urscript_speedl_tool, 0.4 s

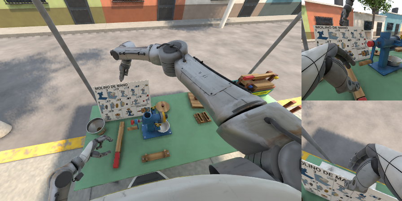R -222 467 624, -25 85 -46, -18 42 89, 36, tips 14 25 134, 25 76 135, 7 77 135, -10 43 72. L -250 639 191, 63 72 29, 5 34 -94, 46, tips 13 -19 134, 26 -82 136, 7 -82 135, -11 -44 71. Base. Head -12 49. Camera 761, 0 75 66, 100 0 0

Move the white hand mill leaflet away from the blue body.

speedl(in_tool([-0.004, -0.003, -0.002, 0.00, 0.00, 0.00]), a=5) # right
rq_move(167) # right
set_thumb([0.000, 0.000, 0.000]) # right
set_index([0.000, 0.000, 0.000]) # right
set_middle([0.000, 0.000, 0.000]) # right
set_ring([0.000, 0.000, 0.000]) # right
speedl(in_tool([0.000, 0.000, 0.000, 0.00, 0.00, 0.00]), a=5) # left
rq_move(142) # left
set_thumb([0.000, 0.000, 0.000]) # left
set_index([0.000, 0.000, 0.000]) # left
set_middle([0.000, 0.000, 0.000]) # left
set_ring([0.000, 0.000, 0.000]) # left
set_base([0.000, 0.000, 0.000])
set_head([0.00, 0.00])
